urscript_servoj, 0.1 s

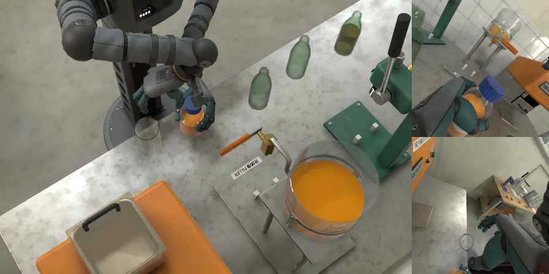R joints 130 19 -121 96 -52 111 2, 362 -142 1089, 0 0 -100, -50 -86 0, 66, tips 14 6 125, 24 87 125, 6 87 125, -10 40 66, -21 39 60. L joints -12 17 -49 121 -54 -35 139, 367 -64 920, 49 -85 -22, -87 -50 1, 45, tips 13 -12 123, 20 -72 125, 4 -73 125, -12 -77 122, -28 -81 109. Torso joints 743. Camera 948 -432 2271, -35 25 -90, 57 82 1
servoj([2.2709, 0.3255, -2.1050, 1.6800, -0.8989, 1.9310, 0.0337]) # right
rq_move(78) # right
set_thumb([0.014, 0.006, 0.125]) # right
set_index([0.024, 0.087, 0.125]) # right
set_middle([0.006, 0.087, 0.125]) # right
set_ring([-0.010, 0.040, 0.066]) # right
set_little([-0.021, 0.039, 0.060]) # right
servoj([-0.2069, 0.3044, -0.8549, 2.1102, -0.9435, -0.6153, 2.4244]) # left
rq_move(135) # left
set_thumb([0.013, -0.012, 0.123]) # left
set_index([0.020, -0.072, 0.125]) # left
set_middle([0.004, -0.073, 0.125]) # left
set_ring([-0.012, -0.077, 0.122]) # left
set_little([-0.028, -0.081, 0.109]) # left
set_torso([0.743])

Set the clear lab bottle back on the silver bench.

servoj([2.3270, 0.3553, -2.1519, 1.7438, -0.9250, 1.9036, -0.0551]) # right
set_index([0.024, 0.087, 0.126]) # right
set_middle([0.007, 0.088, 0.125]) # right
set_ring([-0.010, 0.040, 0.065]) # right
servoj([-0.2393, 0.2847, -0.8264, 2.0375, -1.0362, -0.5431, 2.5101]) # left
rq_move(174) # left
set_thumb([0.015, -0.042, 0.118]) # left
set_index([0.020, -0.054, 0.121]) # left
set_middle([0.004, -0.064, 0.123]) # left
set_ring([-0.012, -0.074, 0.121]) # left
set_little([-0.028, -0.078, 0.109]) # left
